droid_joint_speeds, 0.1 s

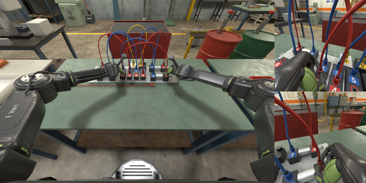R joints 81 40 -99 77 -144 38 -63, 695 -208 57, 40 48 -78, 81 -58 6, 3, tips 20 33 107, 19 57 108, 7 46 63, -10 43 56, -22 42 51. L joints 82 25 -100 74 32 -51 128, 701 107 57, 43 -43 -79, -76 -64 -7, 3, tips 20 -34 107, 19 -58 108, 7 -45 63, -10 -43 55, -22 -42 51. Torso joints 409. Base. Head 0 49. Camera 98 0 525, 66 0 -75, 0 -100 0

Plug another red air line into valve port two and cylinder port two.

[0.04, 0.02, 0.01, 0.05, 0.04, 0.04, -0.02, 1.00, 0.000, -0.140, 0.080, -0.030, 0.120, 0.080, 0.000, 0.000, 0.000, 0.000, 0.000, 0.000, 0.000, 0.000, 0.000, 0.03, 0.02, 0.02, 0.05, 0.03, -0.04, -0.02, 1.00, 0.000, 0.140, 0.080, -0.030, -0.130, 0.080, 0.000, 0.000, 0.000, 0.000, 0.000, 0.000, 0.000, 0.000, 0.000, 0.000, 0.000, 0.000, 0.00, 0.00, 0.00]
